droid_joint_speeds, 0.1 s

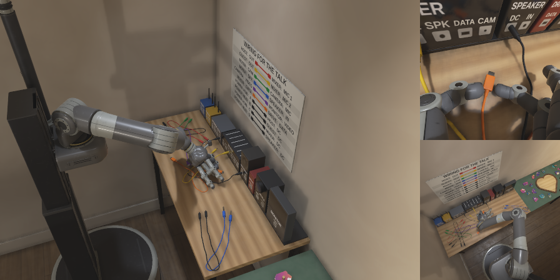R joints 40 92 50 108 54 -91 52, 668 -47 15, 62 -40 -67, -40 -90 16, 16, tips 0 -22 158, 30 96 175, 0 17 160, -30 106 170. Torso joints 918. Base. Camera 155 -1349 1382, 26 72 -64, 94 -35 -1

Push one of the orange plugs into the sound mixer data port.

[-0.22, 0.29, 0.25, -0.38, 0.64, -0.71, 0.54, 0.90, 0.000, 0.000, 0.000, 0.000, 0.000, 0.000, 0.000, 0.000, 0.000, 0.000, 0.000, 0.000, 0.008, 0.000, 0.000, 0.00]
